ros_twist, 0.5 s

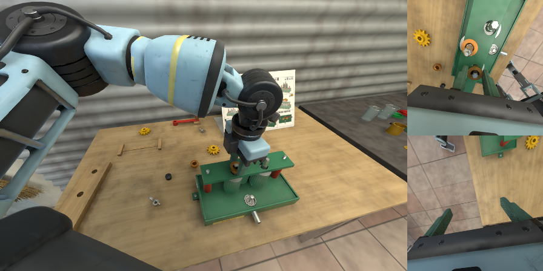R 490 -349 308, -1 -1 -100, 86 51 -1, 110. L 456 3 163, 0 0 -100, -82 -57 0, 32. Base. Head 17 41. Camera 209 25 474, 72 22 -66, 29 -96 0

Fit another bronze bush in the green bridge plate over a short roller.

right_twist: {linear: {x: 0.000, y: 0.000, z: 0.000}, angular: {x: 0.00, y: 0.00, z: 0.00}}
right_gripper: {position: 0.110}
left_twist: {linear: {x: 0.000, y: 0.000, z: -0.018}, angular: {x: 0.00, y: 0.00, z: 0.00}}
left_gripper: {position: 0.000}
cmd_vel: {linear: {x: 0.000, y: 0.000}, angular: {z: 0.000}}
head: {pan: 0.00, tilt: 0.00}
